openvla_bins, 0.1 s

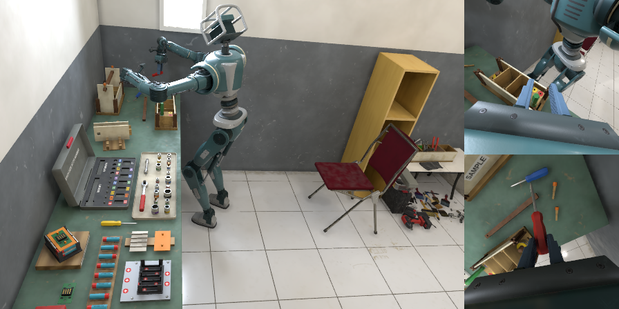R -509 -579 2424, -18 88 45, 20 -41 89, 22. L -447 -398 2057, 65 21 73, 56 52 -65, 31. Base. Camera 1143, 11 -82 -56

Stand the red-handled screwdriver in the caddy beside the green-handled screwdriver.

135 134 111 121 138 124 0 128 128 128 128 128 128 73 128 128 128
